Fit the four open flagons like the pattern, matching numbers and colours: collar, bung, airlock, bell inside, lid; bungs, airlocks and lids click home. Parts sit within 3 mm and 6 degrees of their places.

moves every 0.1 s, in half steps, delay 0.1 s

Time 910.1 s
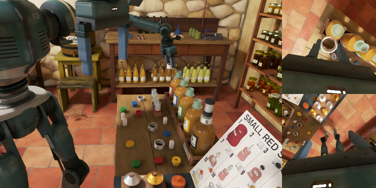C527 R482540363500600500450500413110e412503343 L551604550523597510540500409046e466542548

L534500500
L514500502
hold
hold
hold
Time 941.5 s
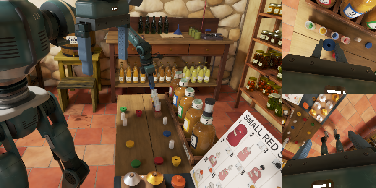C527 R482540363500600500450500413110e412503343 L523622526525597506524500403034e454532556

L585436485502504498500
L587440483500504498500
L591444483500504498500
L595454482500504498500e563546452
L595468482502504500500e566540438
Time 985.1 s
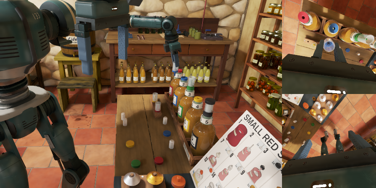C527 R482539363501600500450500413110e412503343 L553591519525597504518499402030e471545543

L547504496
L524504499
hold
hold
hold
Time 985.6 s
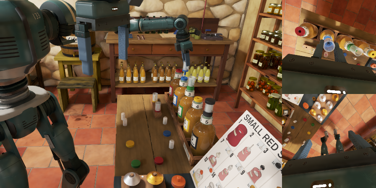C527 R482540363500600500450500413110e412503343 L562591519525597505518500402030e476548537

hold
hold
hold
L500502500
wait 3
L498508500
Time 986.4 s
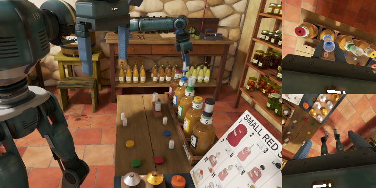C527 R482540363500600500450500413110e412503343 L562591519525597505518500402030e476548537

L498516502
L500520502
L500520500
L500524500
L500526500
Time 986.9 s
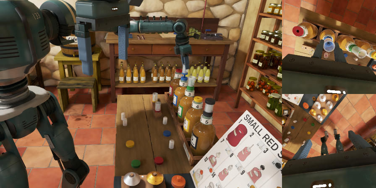C527 R482540363500600500450500413110e412503343 L562596519525597505518500402030e476549537

L500526500
L500524500
L498528502
L498534502500500502500
L498544502501500506500
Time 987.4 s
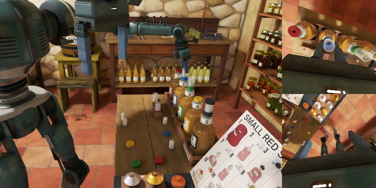C527 R481539363501600500450500413110e412503343 L562601519526597503518499402030e475550537

L498554502
L496556501
hold
hold
L498530500503502504500
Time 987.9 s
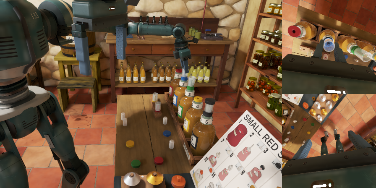C527 R481540362501600500450500413110e412503343 L562601519526596503518499402030e476551537

L500508498504502502508
L500502498
L498500498502500500512
hold
hold
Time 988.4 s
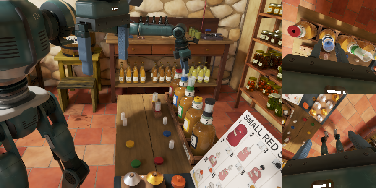C527 R482540363500600500450500414110e412503343 L561601519525597504518500402043e475550537

hold
L500494500
L500474500
L492456499
L459464493500498500503
L423488486
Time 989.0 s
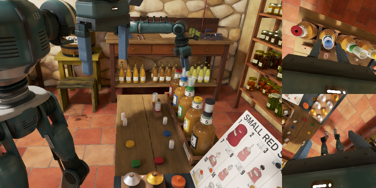C527 R482540363500600500450500413110e412503343 L560594518525597505518500402043e473548541

L413524483500498500500
L420558480498496500500
L432578477498496502500
L442586478498496502500
L450590479
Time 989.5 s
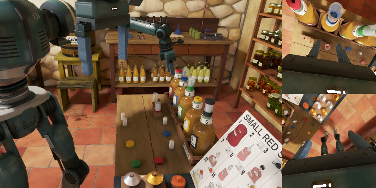C527 R482540363500600500450500413110e412503343 L539606513525597506521500402046e462541551

L456594482500496500500
L462596483500496500500
L468594486
L479576489500498500500
L489556494
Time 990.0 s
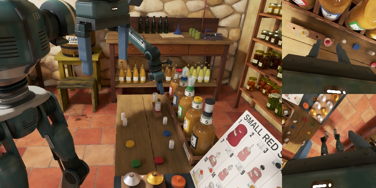C527 R482540363500600500450500413110e412503343 L528632509525597507524500403046e464547549

L494530497
L498508500
hold
hold
hold
hold
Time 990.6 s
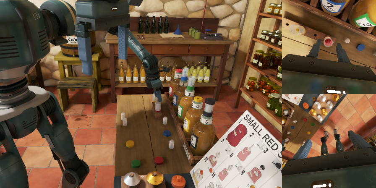C527 R482540363500600500450500413110e412503343 L528637508525597507525500403046e464548548

hold
L502498500
hold
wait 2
L500520500
L498540502
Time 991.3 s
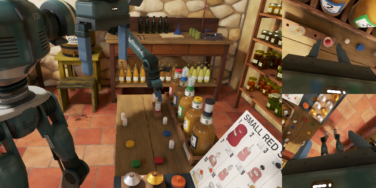C527 R482540363500600500450500413110e412503343 L528639508525597507525500403046e464549548

L498546502
L500540500e509516489
L500526500
L502512500
L500506500
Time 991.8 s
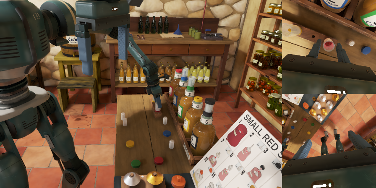C527 R482540363500600500450500413110e412503343 L528647508525597507525500403046e466553546

hold
hold
L500500500500500500483
hold
hold
hold
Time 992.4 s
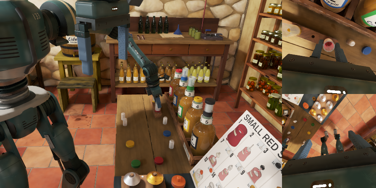C527 R482540363500600500450500413110e412503343 L528648508525597507525500403031e466553546

hold
hold
L500488500500500500490
L500468500
L505440505
L514416516500498500500
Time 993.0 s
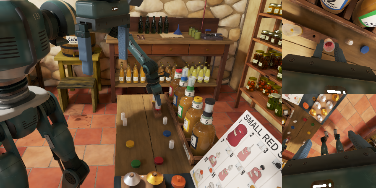C527 R482540363500600500450500413110e412503343 L528641509526596507525500403030e465550548

L522406529
L531406538500498500500
L536408547
L540412552500498500500
L543414554500496500500
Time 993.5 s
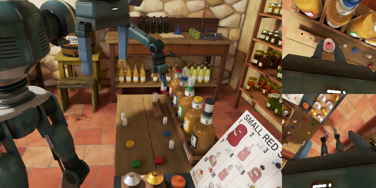C527 R482540363500600500450500413110e412503343 L537615520525596507527500404030e460539552

L547418558
L549424561502498500500
L552428565502498500500
L558436570
L561446574502496500500
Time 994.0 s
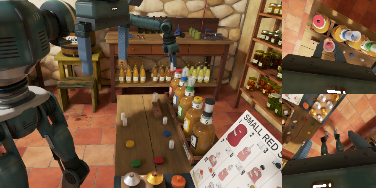C527 R482540363500600500450500413110e412503343 L551594537525597507528500404030e464541550

L552468567
L538496549
L522508529
L511506511
hold
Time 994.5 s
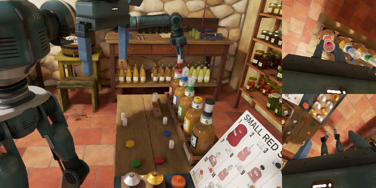C527 R482540363500600500450500413110e412503343 L560591548525597508530500404030e471546543

hold
hold
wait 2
L498502500
hold
hold
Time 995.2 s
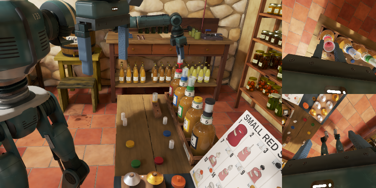C527 R482540363500600500450500413110e412503343 L559591548525597508530500405030e471546543

hold
L500508502
L498516502
L498520500
L500520500
L500524500
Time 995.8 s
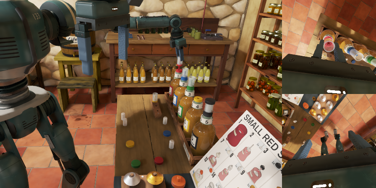C527 R482540363500600500450500413110e412503343 L559595548525597508530500405030e470546543

L500528500
L500526500
L500524500
L498528500498500502500
L498534502498500504500
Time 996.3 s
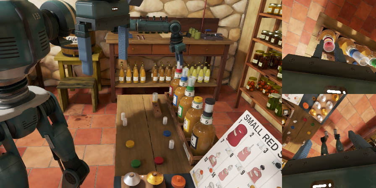C527 R482540363500600500450500413110e412503343 L559601549525596508530500405030e470548543

L498546502e507506493
L498556502499500506500
L498558502
hold
hold
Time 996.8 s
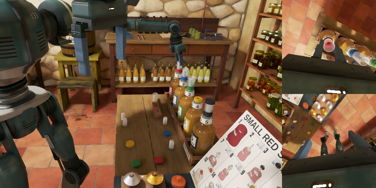C527 R481540362501600500450501413110e412503343 L559601549526596507530499405030e471547543

hold
L498532500501500506500
L498508498501500504508
L500502500502500502500
L498500500502500502513
hold
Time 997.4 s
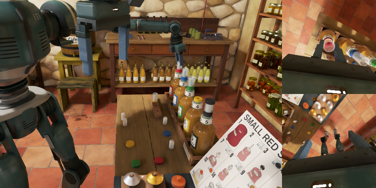C527 R482540363500600500450500413110e412503343 L559601549525597508530500405035e470547543

hold
hold
L500496500
L500474498
L492454497
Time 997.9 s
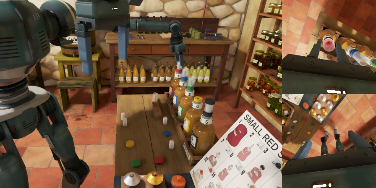C527 R482539363500600500450500413110e412503343 L559599548524597508530500405043e470546543

L459458487500504498500
L429480475500508498500
L419522471500510500500
L427562472498510502500
L439586476498510502500
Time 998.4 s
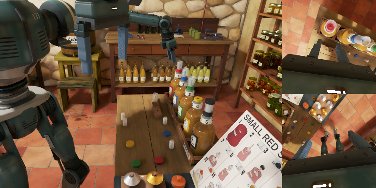C527 R482539363500600500450500413110e412503343 L543599543526596507524501403043e456534554

L448594481498508502500
L456594484498508502500
L460594485498510502500
L460596485500510500500
L462592485500510500500
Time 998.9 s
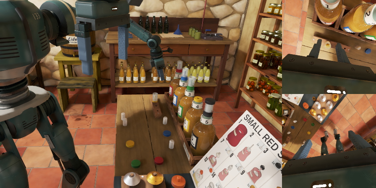C527 R482540363500600500450500413110e412503343 L531625538526597504516500401043e455533555

L467574488
L477552493500504500500
L487526494
L496508498
hold
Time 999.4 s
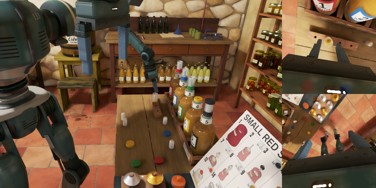C527 R482540363500600500450500413110e412503343 L525637536526597503512500401043e457536554

hold
L500520500
L502538500
L502546500
L500540500
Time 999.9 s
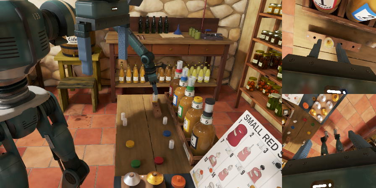C527 R482540363500600500450500413110e412503343 L526644536526597503512500401043e459540553

L500526500
L500514500
hold
hold
hold
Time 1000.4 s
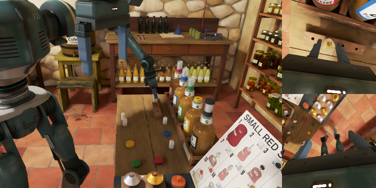C527 R482540363500600500450500413110e412503343 L526648536526597503512500401043e460543552

L500500500500500500485
hold
hold
hold
L500490500500500500490
L500470500
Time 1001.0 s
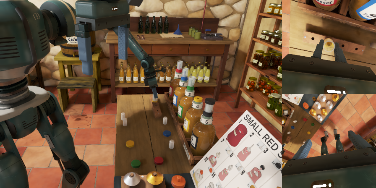C527 R482540363500600500450500413110e412503343 L526647536526597503512500401031e460542552

L501444494
L503422480500502500500
L511414463500504500500
L521420446500504500500
L531428435500506502500
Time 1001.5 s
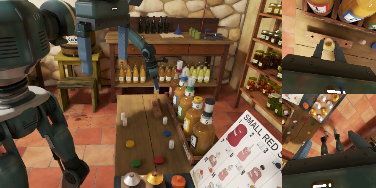C527 R482540363500600500450500413110e412503343 L528627529526596503510500400031e456534554

L535434430500506502500
L538438424498506500500
L542440425498506498500
L544442425500506500500
L544444423500506500500
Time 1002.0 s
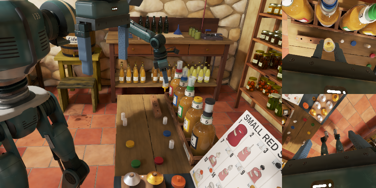C527 R482540363500600500450500413110e412503343 L538610508525597500503500400031e463542550

L544448423500506500500e550536454
L544450421
L547452419500506498500
L547456419500506498500
L549458418500506500500
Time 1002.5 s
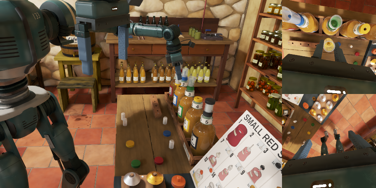C527 R482540363500600500450500413110e412503343 L551596486526597499498500400031e478551534

L549462416500506500500
L549472414500506498500
L552482412500506498500
L544494425
L529508447500502498500
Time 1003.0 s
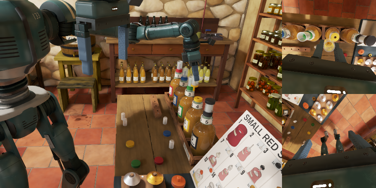C527 R482540363500600500450500413110e412503343 L564589463525597498493500400031e491552508

L516512472500502498500
L507506491
hold
hold
hold
L498510500
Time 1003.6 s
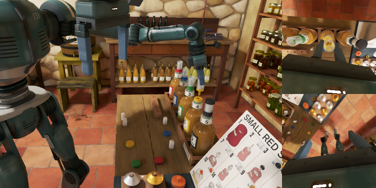C527 R482540363500600500450500413110e412503343 L566590460526597498492500400031e492552504

L498518500
L498522502
L500520502
L500524500e502500502
L500528498e500502502
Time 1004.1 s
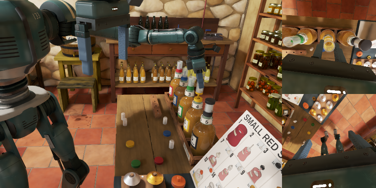C527 R482540363500600500450500413110e412503343 L566595460526597498492500400031e491554504

L500526500e498510500
L500524500
L500528502500500502500
L500534502499500504500
L500546502501500504500
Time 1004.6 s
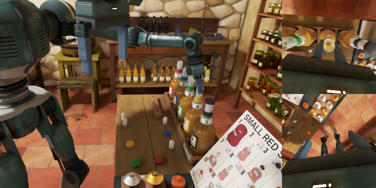C527 R482539363501600500450500413110e412503343 L566601460526597497492500400031e491556504

L499556504501500506500
L499558504
L499560504
hold
hold
L500532502501500504500
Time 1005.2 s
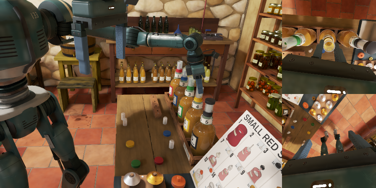C527 R481539363501600500450500413110e412503343 L566601460526597497492499400031e491556503

L498508500502500502508
L498502500500500500500
L498500500500500500512
hold
hold
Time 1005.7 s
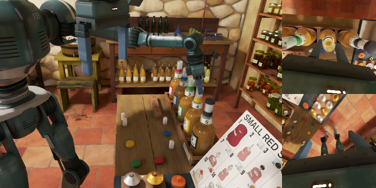C527 R482539363500600500450500414110e412503343 L566601460526597498492500400043e491556504

hold
L500496500
L500474500
L494450497500500500492
L467448488
L439464474500502500500
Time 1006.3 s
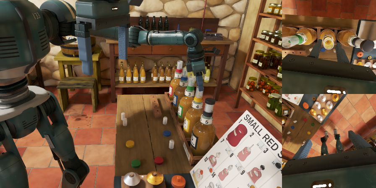C527 R482540363500600500450500413110e412503343 L565593459526597498492500400035e491554506

L430510465e490512529
L437556460e490524517
L449584461500502502500
L456594464
L462598469500502500500
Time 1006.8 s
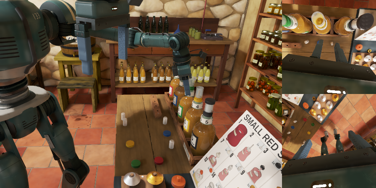C527 R482540363500600500450500413110e412503343 L548604449526597498491500400035e488561510

L469598472500502500500
L475600475498502500500
L477602477
L482604484500502500500
L486600486e489532478
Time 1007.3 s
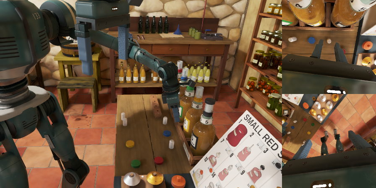C527 R482540363500600500450500413110e412503343 L541631442526597497489500401035e484573505

L491582493500502500500
L496556498
L498530500
hold
hold
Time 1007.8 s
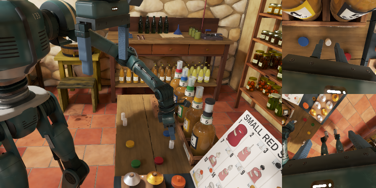C527 R482540363500600500450500413110e412503343 L539648441526597497488500401035e483577502

hold
hold
L500514500
L500528500
L498534500
L500528500
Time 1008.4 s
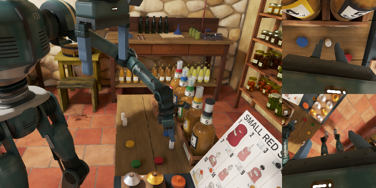C527 R482540363500600500450500413110e412503343 L539652441525597497488500401035e482579501

L500518500
L500510500
hold
hold
L500500502500500500484
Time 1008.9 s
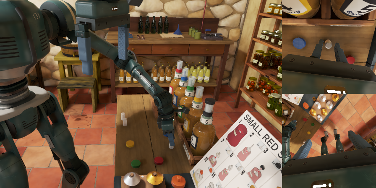C527 R482540363500600500450500413110e412503343 L539655441526597497488500401035e481580500

hold
hold
hold
L502498500
L502482502
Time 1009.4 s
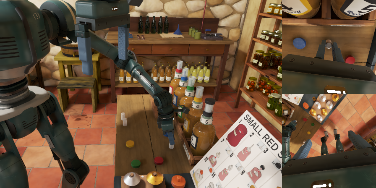C527 R482540363500600500450500413110e412503343 L539655441526597497488500401021e481580500

L505462507
L510436517500498500500
L515418528500496500500
L520410535500494500500
L519412537500494500500e512458536
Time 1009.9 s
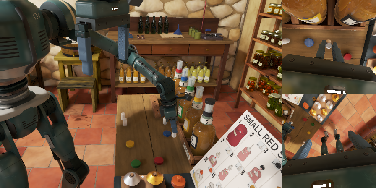C527 R482540363500600500450500413110e412503343 L542637447526597498491500400021e483573508

L521412537500494500500e510456534
L521412541
L521412541500496502500
L523414543500494502500
L524416545502494500500
